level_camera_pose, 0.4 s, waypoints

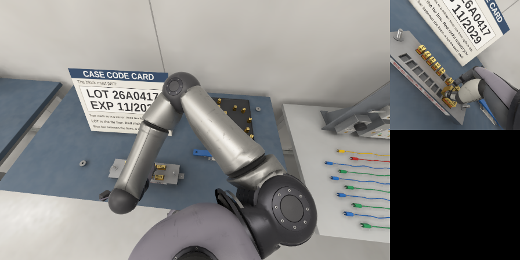R -178 564 133, 0 100 1, 9 -1 100, 2, tips 13 29 105, 13 50 106, 6 37 55, -8 35 49. Base. Head -25 59. Camera 641, 0 86 51, 100 0 0
R456641283500600501509499600002t500500500i500500500m500500500r500500500 B500500500 E500500

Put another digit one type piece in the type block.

R456644283500600502510498599000t501508498i501492498
